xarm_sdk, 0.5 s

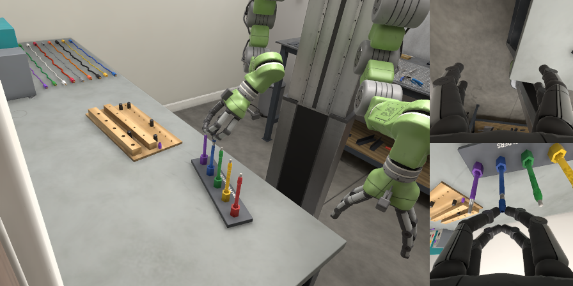R 413 -122 183, 49 -37 -79, 61 80 0, 5, tips 18 -8 146, 18 13 147, -18 6 145, -18 -6 145. L 451 377 178, 0 0 -100, 0 -100 0, 126, tips 18 74 147, 18 -74 147, -18 -74 147, -18 74 147. Base. Camera 1054 394 670, -67 -51 -54, -65 76 8
right.set_servo_cartesian([413.1, -121.6, 182.6, 179.9, 37.8, 142.7])
right.set_gripper_position(34)
right.move_thumb(18.2, -8.2, 146.2)
right.move_index(18.4, 12.8, 146.7)
right.move_middle(-18.4, 6.1, 145.4)
right.move_ring(-18.4, -5.7, 145.4)
left.set_servo_cartesian([451.0, 376.5, 177.8, -180.0, 0.1, 0.0])
left.set_gripper_position(850)
left.move_thumb(18.4, 74.0, 146.6)
left.move_index(18.4, -74.1, 146.5)
left.move_middle(-18.4, -74.1, 146.5)
left.move_ring(-18.4, 74.1, 146.5)
base.move(0.0, 0.0, 0.0)

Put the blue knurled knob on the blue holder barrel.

right.set_servo_cartesian([413.9, -122.6, 181.5, 180.1, 37.9, 142.8])
right.set_gripper_position(0)
right.move_thumb(18.4, -2.1, 143.9)
right.move_index(18.4, 2.3, 142.7)
right.move_middle(-18.4, -1.0, 142.4)
right.move_ring(-18.4, 1.7, 142.5)
left.set_servo_cartesian([451.9, 376.3, 177.6, -180.0, 0.1, 0.0])
base.move(-0.2, -0.1, 0.0)
